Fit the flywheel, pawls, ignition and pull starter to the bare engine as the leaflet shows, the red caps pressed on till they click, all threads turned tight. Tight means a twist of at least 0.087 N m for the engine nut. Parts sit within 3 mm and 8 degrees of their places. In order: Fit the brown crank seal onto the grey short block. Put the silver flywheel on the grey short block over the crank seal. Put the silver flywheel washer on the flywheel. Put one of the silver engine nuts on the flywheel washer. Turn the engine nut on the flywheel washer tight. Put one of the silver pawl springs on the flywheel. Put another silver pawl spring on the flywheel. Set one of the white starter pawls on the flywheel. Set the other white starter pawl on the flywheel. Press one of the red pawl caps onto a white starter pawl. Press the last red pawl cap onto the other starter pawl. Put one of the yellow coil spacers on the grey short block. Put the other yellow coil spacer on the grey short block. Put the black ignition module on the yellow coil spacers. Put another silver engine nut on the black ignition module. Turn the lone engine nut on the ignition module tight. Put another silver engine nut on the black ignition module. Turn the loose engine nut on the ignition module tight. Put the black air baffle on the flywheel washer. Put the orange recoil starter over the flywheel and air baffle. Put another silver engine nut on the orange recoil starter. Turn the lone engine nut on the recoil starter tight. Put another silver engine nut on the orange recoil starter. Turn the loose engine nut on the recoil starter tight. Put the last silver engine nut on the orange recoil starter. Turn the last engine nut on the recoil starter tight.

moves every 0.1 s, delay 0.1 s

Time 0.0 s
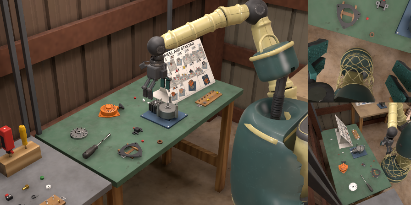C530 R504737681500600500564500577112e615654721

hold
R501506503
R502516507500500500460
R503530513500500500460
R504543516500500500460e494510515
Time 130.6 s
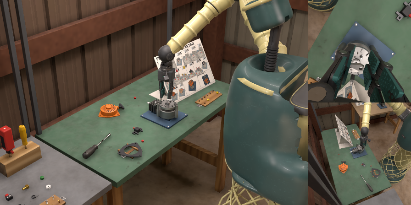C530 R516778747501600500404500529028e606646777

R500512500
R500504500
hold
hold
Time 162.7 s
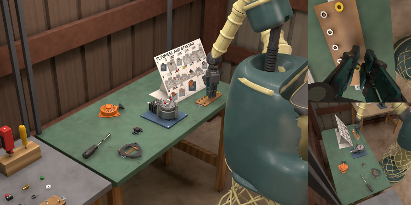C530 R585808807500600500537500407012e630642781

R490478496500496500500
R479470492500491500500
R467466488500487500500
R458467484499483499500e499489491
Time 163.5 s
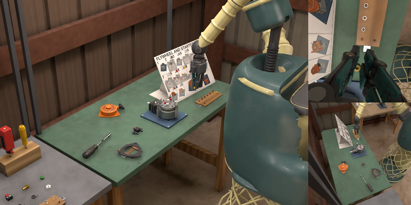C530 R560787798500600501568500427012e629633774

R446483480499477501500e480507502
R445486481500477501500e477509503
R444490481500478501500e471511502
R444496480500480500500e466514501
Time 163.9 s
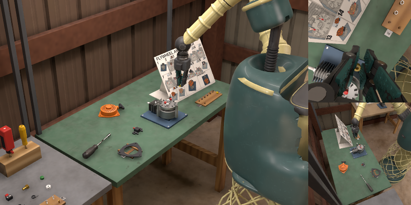C530 R534778788500600500591500459012e616637774

R447504480500482500500
R458515484500486501500
R472525490500490501500
R487525496500495501500
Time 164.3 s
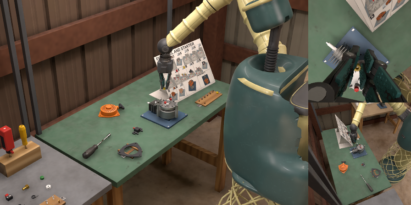C530 R514780781501600500598499480012e603642773

R497520499e492513506
R501510500e500507506
Re500502502
hold
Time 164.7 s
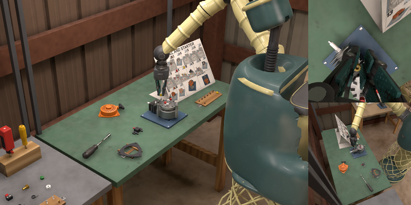C530 R511789780500600500599500485012e598648775

R500500499
R500500499
R500501498
R500502496499500500500
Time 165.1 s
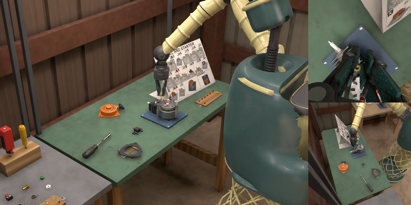C530 R511789780500600500599500485012e597648775

R500502495
R500503497
R500503499
R500503500
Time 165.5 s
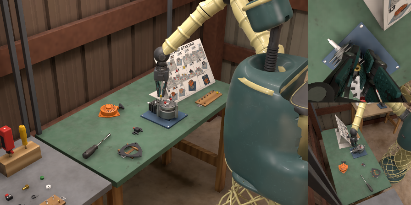C530 R511790778500600499599500485012e597648775

R500503500
R500504499
R500504499
R500505500
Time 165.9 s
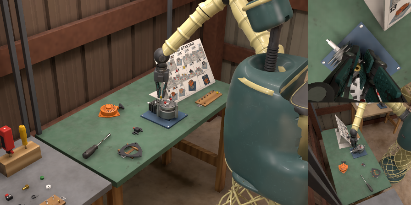C530 R511792778500600499599500485012e596649775

R500505500
R500506500
R500506499
R500505499
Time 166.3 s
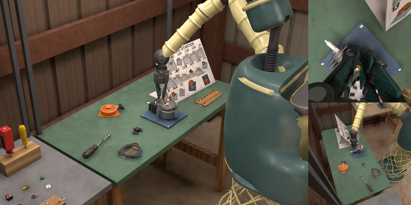C530 R511794778500600499599500485012e595650775

R500505499
R500505500
R500505500
hold
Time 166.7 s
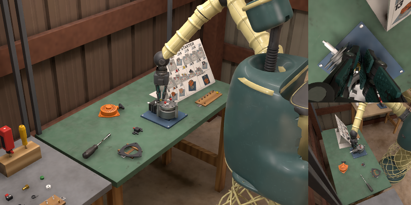C530 R511797778500600499599500485012e593651775

hold
R500501499500500500510
R500501499500500500506
hold
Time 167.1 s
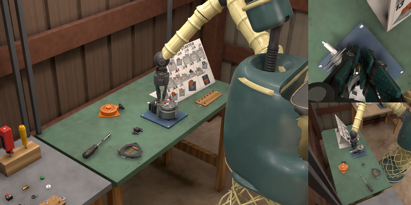C530 R511797778500600499599500485013e593651775

R500500500
hold
hold
R500496500
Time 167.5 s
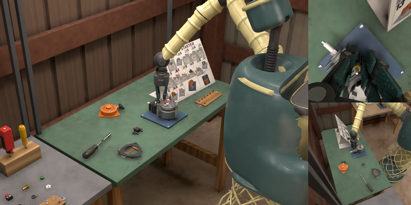C530 R511797778500600499599500485019e593651775

R500485499e508493499
R501471500e516486498
R506458503500503500500e524477495
R515453508500507500505e532473495
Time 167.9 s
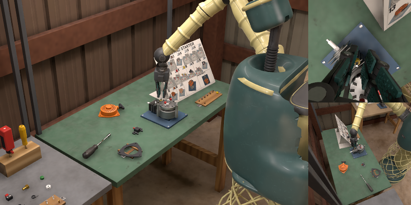C530 R512789778500600499599500484019e596648775

R532461516500512500500e542475498
R547475524500516500500e547480500
R555489529500519499500e547486502
R557498530500521499500e542490502
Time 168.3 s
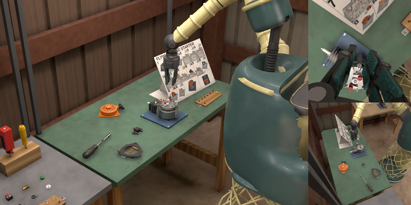C530 R527774787499600500594501465024e614637774

R557504530500523499500e538492501
R557508529500524499500e533494500
R557512530500525499500e529496500
R556514529500526499500e526498501
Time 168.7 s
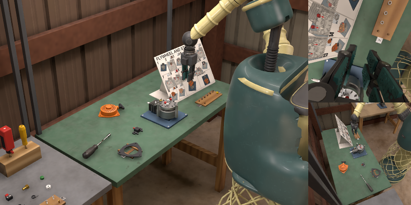C530 R552776800499600499576501435024e632634774

R555517529500526499500e523500502
R554519529501524499500e520503503
R555521529501523499500e517505504
R554524528500523499500e516508506
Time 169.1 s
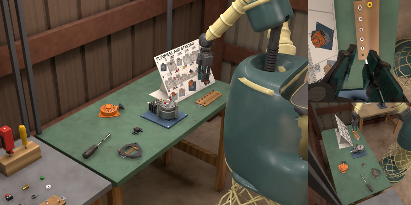C530 R576784814499600500546500411024e644634776

R551527527500521499500e514512509
R548530525501518499500e511515511
R539532521501514499500e506518513
R528532515501510499500e500519513
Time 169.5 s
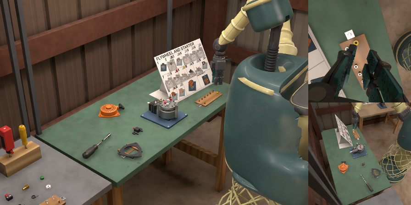C530 R598796825499600499518500402024e652640780

R515528507501505499500
R505520502
R500509499
hold
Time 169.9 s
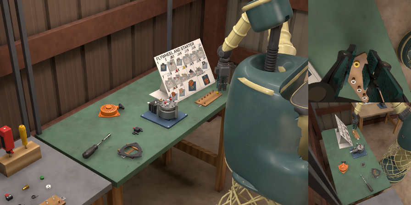C530 R604807829500600500511500401024e651647785

hold
hold
hold
hold
hold
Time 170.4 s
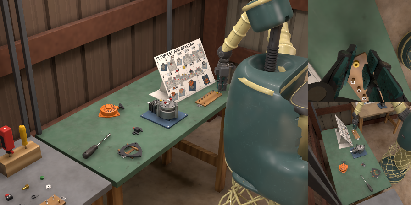C530 R604807829500600500511500401024e650647785

R499499499
hold
hold
R498504500500501500500
R496509500
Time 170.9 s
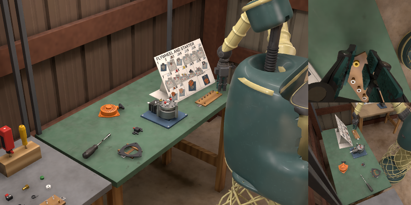C530 R603807828500600500512500401024e650647785

R496512500
R498512499
R500507499
R501503499
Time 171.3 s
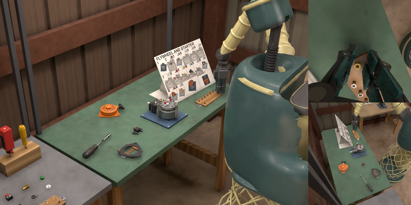C530 R602812829500600500511500401024e646650787

hold
hold
R499499500500500500477
hold
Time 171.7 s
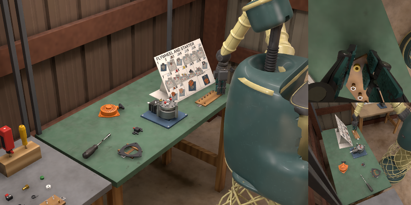C530 R602813828500600500511500401024e646651787

hold
R500500499
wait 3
R500499499
R500497499
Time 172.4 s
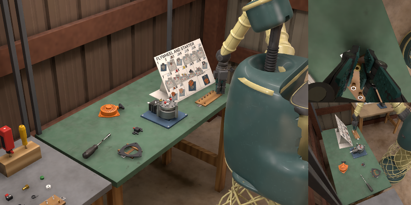C530 R602813829500600500511500401013e646651787

R500494500
R500491500e508496498
R500489499
R500489499
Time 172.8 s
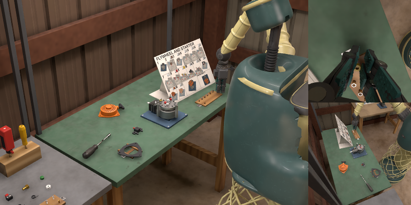C530 R602810829500600500511500401013e648650787

R499493499
hold
hold
R500500500
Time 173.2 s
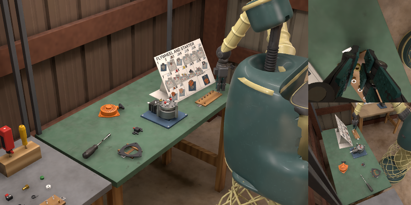C530 R602808828500600500511500401013e649648786

hold
hold
R495489496500497500500
R487478493500493500500
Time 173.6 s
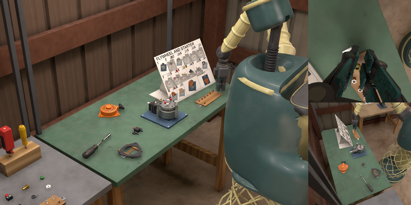C530 R602808828500600500511500401013e649648786

R474471485500488500500e500484489
R462470478500482500500e495484489
R454471474500477500500e489486490
R449475472499473500500e488490493
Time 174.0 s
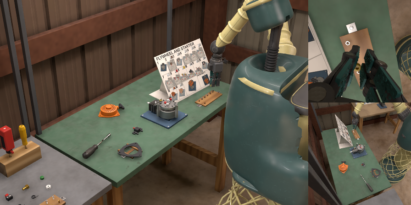C530 R589795821500600501533501406013e648641781

R448478471499470500500e487495496
R448480470499468500500e487499499
R446482470499467501500e485502501
R446484470500466501500e482504502
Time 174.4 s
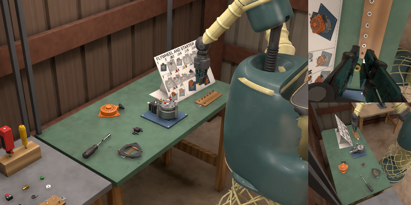C530 R566786808501600500572499431013e641638778

R445485470500465501500e480507503
R445487470499465501500e476509504
R445489470499465501500e472510504
R444491469499466501500e468511503
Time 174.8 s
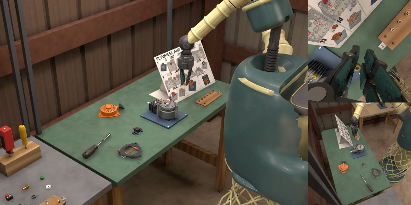C530 R542780794500600500597500477013e631640779

R444493468500468501500e465512501
R444496468500470500500e462513500
R444500469500472500500e457515498
R446506470499475501500e456516496
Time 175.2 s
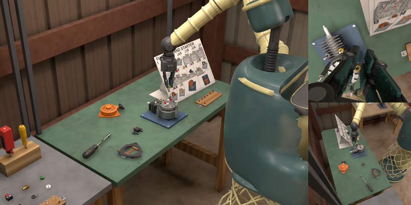C530 R518777780501600500597499525013e614644779

R455515474499480501500e460519497
R466523481500486501500e466520499
R482525490500492501500
R494521497
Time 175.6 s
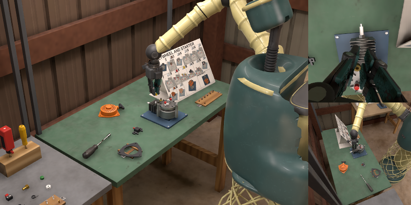C530 R500784770501600500586499551013e596652777

R501512500
R501503500500500501500
R501500500
hold
